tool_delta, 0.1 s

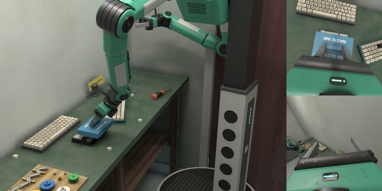R -61 424 1943, -90 2 -44, -44 4 90, 110. L -213 715 1373, -56 80 24, 40 0 92, 53. Camera 801, -1 40 92, 100 1 0

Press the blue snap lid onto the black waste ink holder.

R500500500 L516500521500500500490
